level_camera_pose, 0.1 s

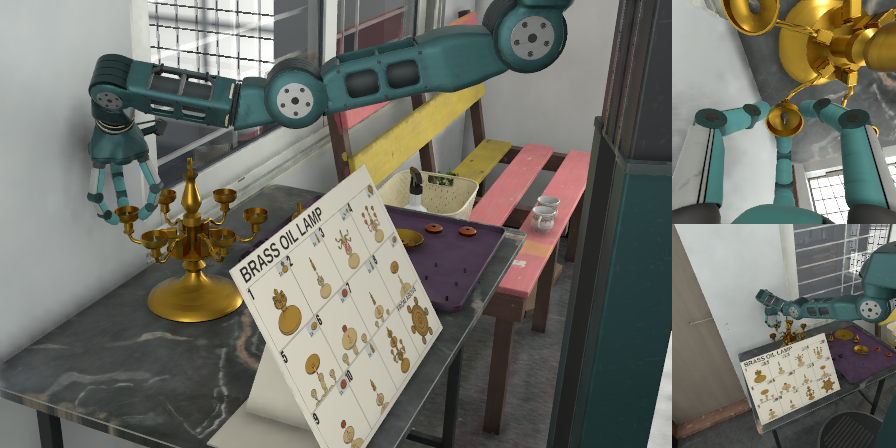R -329 549 1301, 6 100 0, 38 -2 -92, 36, tips 0 -26 152, 23 13 152, -23 13 152. Base. Camera 718, 1 40 92, 100 -3 0
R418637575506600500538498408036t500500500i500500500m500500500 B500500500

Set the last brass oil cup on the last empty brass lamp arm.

R418638575506600500538498408021t500507497i493493497m508492496
